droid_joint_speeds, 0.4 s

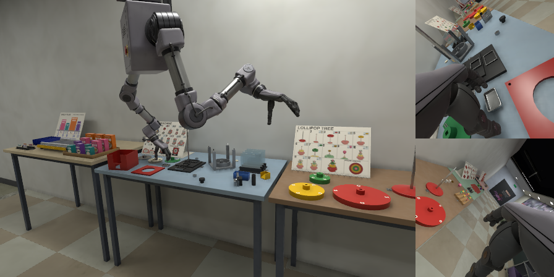R joints 5 12 122 146 92 -150, 480 -353 393, 5 -38 -92, 70 -64 30, 96, tips 15 -12 123, 26 105 124, 5 106 125, -16 106 122, -40 102 103. L joints -27 42 63 110 -43 -106, 142 508 55, -2 1 -100, -75 66 2, 72, tips 15 -3 125, 24 -91 126, 5 -91 126, -11 -40 66, -27 -38 60. Torso joints 734. Base. Camera -215 -1178 524, 38 90 -20, 92 -40 -4

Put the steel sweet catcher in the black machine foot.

[0.00, -0.01, 0.00, -0.01, 0.00, 0.00, 0.00, 0.000, 0.000, 0.000, 0.000, 0.000, 0.000, 0.000, 0.000, 0.000, 0.000, 0.000, 0.000, 0.000, 0.000, 0.000, -0.09, 0.02, 0.32, -0.27, 0.10, 0.34, 0.24, 0.000, 0.000, 0.000, 0.000, 0.000, 0.000, 0.000, 0.000, 0.000, 0.000, 0.000, 0.000, 0.000, 0.000, 0.000, 0.000, 0.000, 0.000, 0.000]
